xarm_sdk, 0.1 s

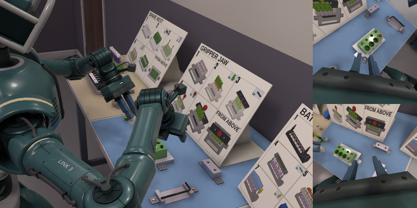R 431 -197 157, 48 39 -78, 64 -77 1, 45. L 393 37 112, 34 -49 -80, -82 -57 0, 22. Base. Camera 39 -939 692, 36 81 -46, 92 -40 3
right.set_servo_cartesian([431.2, -196.6, 156.7, 179.4, -38.4, 39.8])
right.set_gripper_position(345)
left.set_servo_cartesian([393.0, 36.6, 112.0, -179.7, -36.6, -55.7])
left.set_gripper_position(167)
base.move(0.0, 0.0, 0.0)

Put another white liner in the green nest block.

right.set_servo_cartesian([431.0, -196.4, 156.8, 179.5, -38.4, 39.8])
left.set_servo_cartesian([401.0, -14.1, 112.4, -179.6, -37.0, -56.8])
left.set_gripper_position(4)
